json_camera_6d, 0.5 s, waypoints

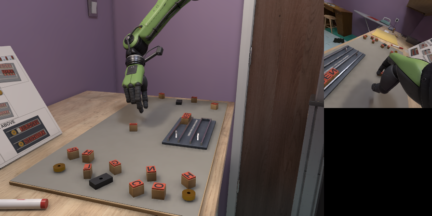R -61 -4 866, 21 95 22, -24 27 -93, 18, tips 15 23 124, 15 70 125, 7 43 74, -10 41 66. Base. Camera 320, 0 -96 -29
{"arm": {"position": [-0.061, -0.004, 0.866], "rotation": [0.946, -0.142, -0.290, -0.245, 0.273, -0.930], "gripper": 0.018, "thumb": [0.015, 0.023, 0.124], "index": [0.015, 0.070, 0.125], "middle": [0.007, 0.043, 0.074], "ring": [-0.010, 0.041, 0.066]}, "base": [0.000, 0.000, 0.000]}

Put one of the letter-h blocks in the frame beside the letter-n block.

{"arm": {"position": [-0.061, -0.004, 0.866], "rotation": [0.946, -0.142, -0.291, -0.245, 0.272, -0.930], "gripper": 0.018, "thumb": [0.015, 0.024, 0.124], "index": [0.015, 0.069, 0.125], "middle": [0.007, 0.044, 0.075], "ring": [-0.010, 0.041, 0.065]}, "base": [0.082, 0.000, -0.001]}
